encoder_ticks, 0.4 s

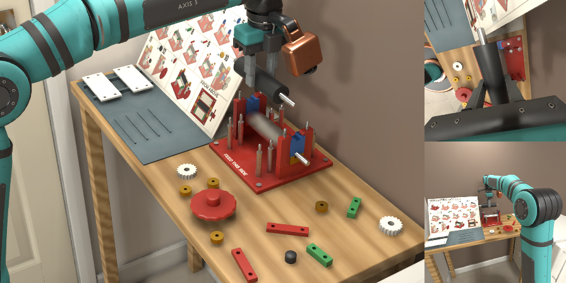R joints 2 8 80 0 92 94, 737 -24 192, -1 1 -100, 99 -11 -1, 39. Base. Camera -31 -902 837, 49 66 -57, 81 -59 0
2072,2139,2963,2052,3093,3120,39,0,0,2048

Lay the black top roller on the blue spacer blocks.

2094,2154,3011,2049,3027,3099,28,0,0,2048
